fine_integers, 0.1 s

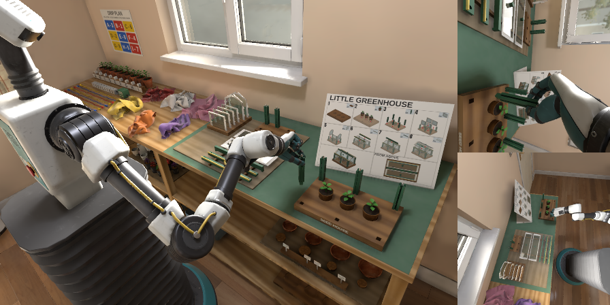R 504 -462 960, 45 -56 -70, 78 62 1, 13, tips 16 31 124, 24 60 125, 6 60 125, -10 43 56, -22 42 51. Base. Camera -179 -831 1555, 57 59 -58, 64 -75 -13
50360,-46173,96020,10387,21443,-4292,1325,1585,3142,12403,2419,5977,12545,601,5956,12542,-974,4317,5559,-2197,4184,5058,0,0,0

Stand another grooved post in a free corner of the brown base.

50892,-46156,95797,10384,21489,-4339,12,1726,4319,12043,2314,5429,12381,626,5381,12304,-984,4340,5545,-2165,4185,5056,-597,146,-105
